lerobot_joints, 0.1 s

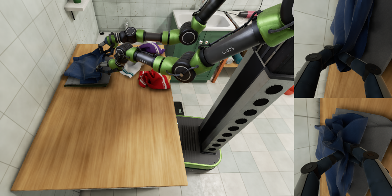R joints 3 20 68 70 -19 97, 782 -215 950, 67 6 -74, -69 -33 -64, 1, tips 0 -6 142, 12 6 149, -12 18 144. L joints -28 30 56 -6 -63 38, 749 -47 936, 89 3 -46, -44 -19 -88, 0, tips 0 0 141, 12 -11 151, -12 -19 144. Torso joints 722. Base. Camera 407 623 1564, 4 -62 -78, -99 -11 3
{"right_j1.pos": 3.3, "right_j2.pos": 19.7, "right_j3.pos": 67.9, "right_j4.pos": 70.1, "right_j5.pos": -19.4, "right_j6.pos": 97.3, "right_grip.pos": 1, "right_thumb_x.pos": 0.0, "right_thumb_y.pos": -5.8, "right_thumb_z.pos": 141.7, "right_index_x.pos": 11.5, "right_index_y.pos": 6.4, "right_index_z.pos": 149.4, "right_middle_x.pos": -11.5, "right_middle_y.pos": 18.1, "right_middle_z.pos": 143.7, "left_j1.pos": -27.5, "left_j2.pos": 30.4, "left_j3.pos": 56.1, "left_j4.pos": -6.0, "left_j5.pos": -62.7, "left_j6.pos": 37.5, "left_grip.pos": 0, "left_thumb_x.pos": 0.0, "left_thumb_y.pos": 0.0, "left_thumb_z.pos": 141.3, "left_index_x.pos": 11.5, "left_index_y.pos": -10.6, "left_index_z.pos": 150.6, "left_middle_x.pos": -11.5, "left_middle_y.pos": -19.0, "left_middle_z.pos": 143.6, "t1.pos": 722.3, "forward.pos": 0.0, "left.pos": 0.0, "turn_left.pos": 0.0}

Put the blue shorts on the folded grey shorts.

{"right_j1.pos": 3.8, "right_j2.pos": 17.6, "right_j3.pos": 69.1, "right_j4.pos": 70.3, "right_j5.pos": -19.8, "right_j6.pos": 97.2, "right_grip.pos": 0, "right_thumb_x.pos": 0.0, "right_thumb_y.pos": 8.3, "right_thumb_z.pos": 134.3, "right_index_x.pos": 11.5, "right_index_y.pos": -18.0, "right_index_z.pos": 136.6, "right_middle_x.pos": -11.5, "right_middle_y.pos": 15.5, "right_middle_z.pos": 142.6, "left_j1.pos": -28.4, "left_j2.pos": 29.4, "left_j3.pos": 56.4, "left_j4.pos": -5.7, "left_j5.pos": -64.3, "left_j6.pos": 39.4, "left_grip.pos": 0, "left_thumb_x.pos": 0.0, "left_thumb_y.pos": -14.4, "left_thumb_z.pos": 133.1, "left_index_x.pos": 11.5, "left_index_y.pos": 18.3, "left_index_z.pos": 135.7, "left_middle_x.pos": -11.5, "left_middle_y.pos": -16.0, "left_middle_z.pos": 142.6, "t1.pos": 722.3, "forward.pos": 0.0, "left.pos": -0.2, "turn_left.pos": 0.0}
